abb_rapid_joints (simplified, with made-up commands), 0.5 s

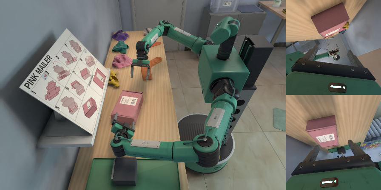R joints 107 33 -94 102 -67 57 -14, 578 11 1002, 9 58 -81, -99 16 0, 100. L joints 109 64 -122 77 -2 73 -136, 633 361 971, 7 -96 -28, 81 -11 58, 100. Torso joints 497. Base. Camera 448 939 1734, 9 -71 -70, -100 -7 -5
T_ROB_R: MoveAbsJ [106.6,32.6,-94.0,101.9,-67.2,56.9,-14.4], v10, fine, tool0;
T_ROB_R: g_MoveTo 100.5;
T_ROB_L: MoveAbsJ [109.0,63.7,-122.3,77.1,-1.6,73.5,-136.1], v10, fine, tool0;
T_ROB_L: g_MoveTo 100.1;
Set_torso [497.1];
Set_base [0.0,0.0,0.0];

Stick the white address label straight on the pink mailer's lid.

Stop;
